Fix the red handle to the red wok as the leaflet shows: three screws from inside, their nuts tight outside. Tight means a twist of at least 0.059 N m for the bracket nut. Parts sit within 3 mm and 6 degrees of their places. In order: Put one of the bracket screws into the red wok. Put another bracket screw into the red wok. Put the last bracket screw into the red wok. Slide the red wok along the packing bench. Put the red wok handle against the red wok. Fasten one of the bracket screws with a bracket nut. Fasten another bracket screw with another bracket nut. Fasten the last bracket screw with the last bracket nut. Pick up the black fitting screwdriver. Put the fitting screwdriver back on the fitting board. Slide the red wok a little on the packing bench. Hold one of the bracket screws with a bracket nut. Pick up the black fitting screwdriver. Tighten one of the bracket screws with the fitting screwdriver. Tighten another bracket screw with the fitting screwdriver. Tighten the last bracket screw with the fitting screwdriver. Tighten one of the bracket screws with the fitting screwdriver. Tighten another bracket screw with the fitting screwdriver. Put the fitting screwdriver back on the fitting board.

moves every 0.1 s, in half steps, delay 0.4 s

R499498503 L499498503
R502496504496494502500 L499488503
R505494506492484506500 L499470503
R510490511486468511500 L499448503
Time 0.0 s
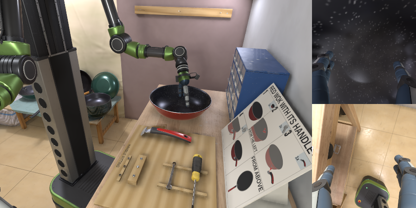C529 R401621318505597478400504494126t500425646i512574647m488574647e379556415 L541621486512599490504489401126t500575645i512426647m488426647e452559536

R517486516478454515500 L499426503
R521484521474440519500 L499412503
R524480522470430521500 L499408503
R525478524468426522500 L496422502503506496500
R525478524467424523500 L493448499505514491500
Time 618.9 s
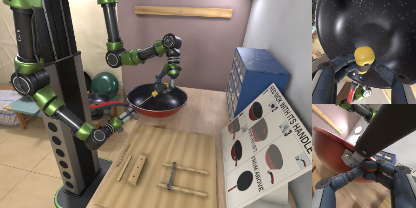C529 R476622459577459549521443420000t500492629i512508631m488504629e378574433 L509604483461592506562531428025t500521644i512479645m488479646e447577527

L495500498
L495500498
L495500498
L495500498
hold
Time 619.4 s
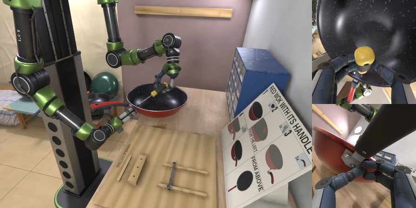C529 R476622459577459549521443420000t500492629i512508631m488504629e378574433 L508604482460591507562532428025t500521644i512479645m488479646e447577527

L497500499
hold
hold
hold
L496500500
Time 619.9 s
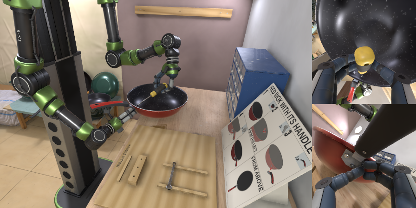C529 R476622459577459549521443420000t500492629i512508631m488504629e378574433 L508604481460591507562532428025t500521644i512479645m488479646e447577527

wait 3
L496498500491504495500
L496498500484508490500
L495498503472514483500
L493498503462518476500
L493498503458520473500
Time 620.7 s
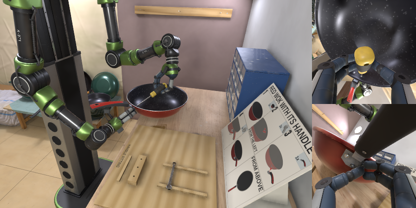C529 R476622459577459549521443420000t500492629i512508631m488504629e378574433 L507604481460591507562532428025t500521644i512479645m488479646e446577527

L493498503462518476500
L495498503474512484500
hold
hold
hold
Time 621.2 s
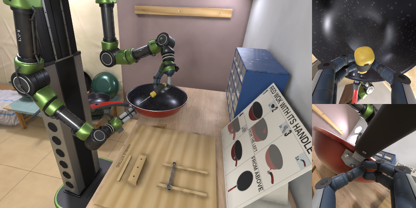C529 R476622459577459549521443420000t500492629i512508631m488504629e378574433 L507604481473596490556507418025t500521644i512479645m488479646e438577531

Li500522492m500524490
hold
L497500499496502497500
L496500500488506493500
L496500502478510486500
L495500503467516478500
L495500504461518474500
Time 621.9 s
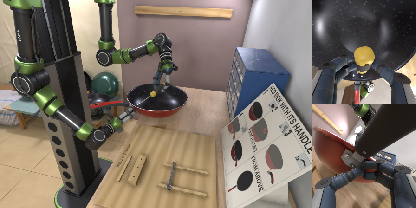C529 R476622459577459549521443420000t500492629i512508631m488504629e378574433 L507604481478596483553497415025t500521644i512479645m488479646e432577533

L495500503459520475500
L495500503468516480500
L496500502479510488500
L497500499490504494500
L497500499
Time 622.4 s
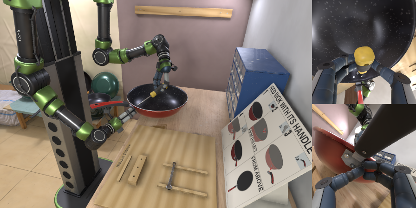C529 R476622459577459549521443420000t500492629i512508631m488504629e378574433 L507604481486594470545479413025t500521644i512479645m488479646e426576533

hold
hold
L498500501491504495500
L496500502484508490500
L496500502472514483500
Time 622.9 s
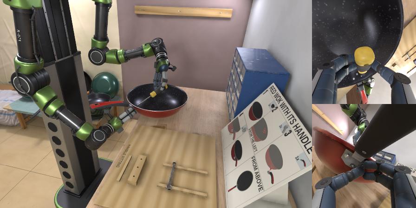C529 R476622459577459549521443420000t500492629i512508631m488504629e378574433 L507604481492590457537463415025t500521644i512479645m488479646e421575532

L495500503465518477500
L496502502461518474500
L496502502462518476500
L496502502472512484500
hold
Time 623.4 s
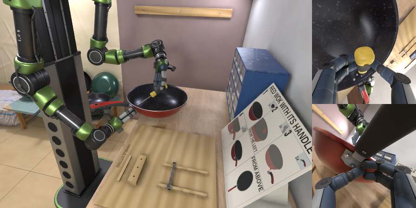C529 R476622459577459549521443420000t500492629i512508631m488504629e378574433 L507604481495586449530452417025t500521644i512479645m488479646e419575531

hold
hold
hold
L497500499493504495500
L498502501484508490500
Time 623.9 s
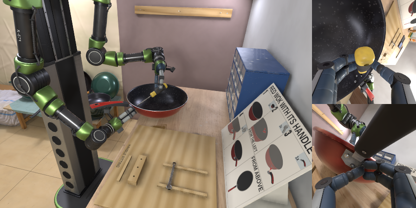C529 R476622459577459549521443420000t500492629i512508631m488504629e378574433 L507604482500574433515434427025t500521644i512479645m488479646e418574529

L496502502472514483500
L496502502465518477500
L496504502461520474500
L499502503464518475500
L498502501474512484500
hold
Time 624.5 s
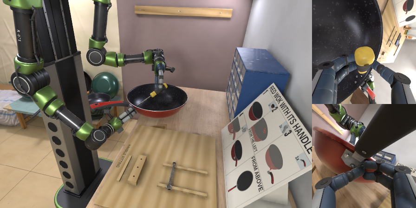C529 R476622459577459549521443420000t500492629i512508631m488504629e378574433 L507604482501569427509428432025t500521644i512479645m488479646e419574528

hold
Rt500503499i500495498 L498500501497502499500
hold
hold
hold
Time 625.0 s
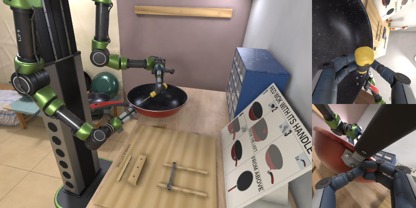C529 R476622459577459549521443420000t500492629i512508631m488504629e378574433 L507604482502551414492415449025t500521644i512479645m488479646e423575527

L500498500495504498500
L500500500488506493500
L498500501479510488500
L498502501472512483500
L499502503471514481500
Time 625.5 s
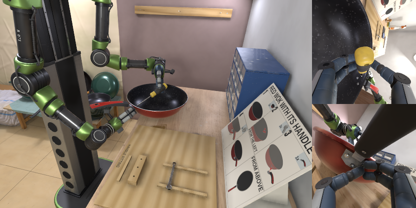C529 R476622459577459549521443420000t500492630i512508631m488504629e378574433 L507604482501551414491414450025t500521644i512479645m488479646e424575527

Rt500503498i500495497 L498502501472514483500
Rt500504498 L498500501481510487500
Rt500505497i500494497m500499500
Rt500504498
Rt500505497
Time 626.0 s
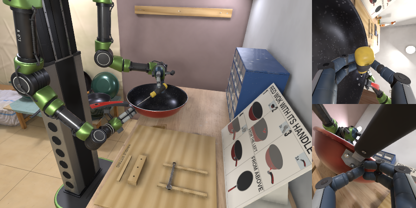C529 R476622459577459549521443420000t500492630i512508631m488504629e378574433 L507604482499539408481410462025t500521644i512479645m488479646e428576527

Rt500503498i500495497m500501500
hold
L498498501502500504500
L498498501507498505500
L497498499511496508500
L497498499513494509500
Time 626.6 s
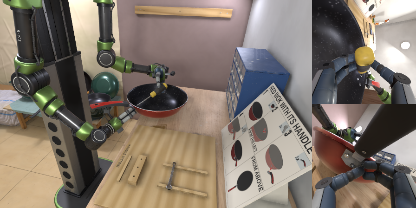C529 R476622459577459549521443420000t500492630i512508631m488504629e378574433 L507604482498531405474408471025t500521644i512479645m488479646e431577528

L500498500511494508500
L504496503507496505500
L506496504
L507494505
L507496505501500502500
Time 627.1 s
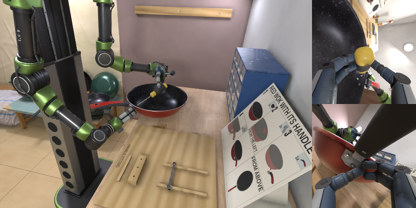C529 R476622459577459549521443420000t500492629i512508631m488504629e378574433 L507604482498537407478409465025t500521644i512479645m488479646e430576528

L504496505
hold
hold
hold
Rt500504498m500499500
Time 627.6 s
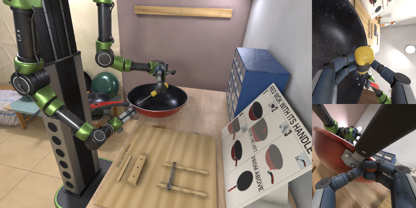C529 R476622459577459549521443420000t500492629i512508631m488504629e378574433 L508604482499539408481410462025t500521644i512479645m488479646e429576528

hold
hold
hold
hold
Rt500506496i500493496m500498499
Rt500507496i500492496
Rm500497499
Rm500498499
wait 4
R501498502
hold
Rt500508495i500491495m500498499
hold
R500498500t500509494i500490494m500497498
Rt500511493i500489494m500497498
Rt500510494
Rt500507495i500491495m500499499 L498498501503498501500
L501496502508494503500
L503494501517490507500
L503494501525486515500
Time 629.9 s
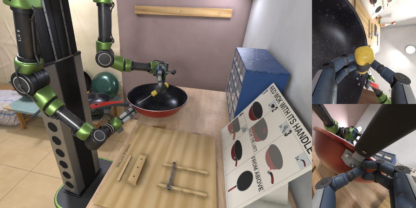C529 R476622459577459549521443420000t500492629i512508631m488501628e378574433 L508603483499539408481410462025t500521644i512479645m488479646e430576528

L499496498535482521500
L498496496543478528500
L498494496549476532500
L501494497552474535500
L503494496555472536500
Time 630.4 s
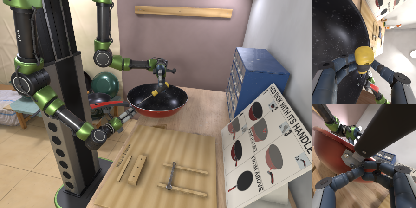C529 R476622459577459549521443420000t500492629i512508631m488501628e378574433 L509603483501546411486412454025t500521644i512479645m488479646e427576527

L503496496558470537500
L503496496558470537500
L503496496558470537500
L503496496558470537500
L503498496558472537500
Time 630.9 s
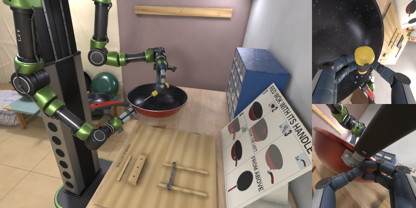C529 R476622459577459549521443420000t500492629i512508631m488501628e378574433 L509603482499576435516436425025t500521644i512479645m488479646e420575528

L503498496558472537500
L501498497558472537500
L501498497555472536500
L502498499551472533500
L502498499544476527500
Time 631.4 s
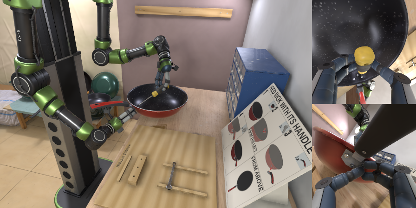C529 R476622459577459549521443420000t500492629i512508631m488501628e378574433 L509604482486594470544478413025t500521644i512479645m488479646e426576532

L502498499538482524500
L499498498528488517500
L499498498516492510500
hold
hold
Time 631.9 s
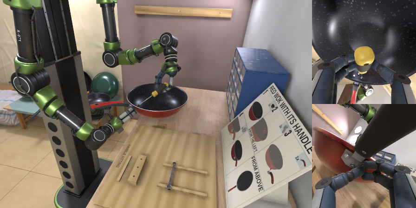C529 R476622459577459549521443420000t500492629i512508631m488501628e378574433 L509604483467594500560521423025t500521644i512479645m488479646e442577529

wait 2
L495496498500502500500
L493494495
L491494495
L491498495500502500500
hold
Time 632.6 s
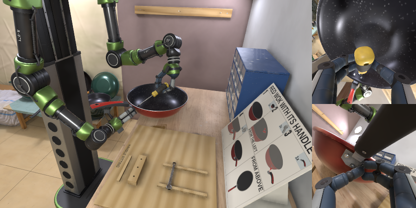C529 R476622459577459549521443420000t500492629i512508631m488501628e378574433 L509604483461592507562532428025t500521644i512479645m488479646e447577526

L495500498
L495500498
L495500498
L495500498
L495500498
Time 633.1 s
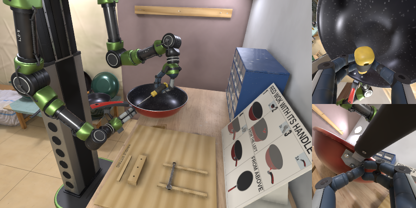C529 R476622459577459549521443420000t500492629i512508631m488501628e378574433 L508604482461592508561532427025t500521644i512479645m488479646e447577526

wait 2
L496498502
L499496503
L500496504498498501500
L502496504
hold
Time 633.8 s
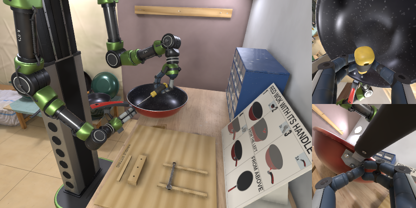C529 R476622459577459549521443420000t500492629i512508631m488501628e378574433 L508604481461592508561532427025t500521644i512479645m488479646e447577527

hold
L496498500500498500500
hold
L495500498
L495500498
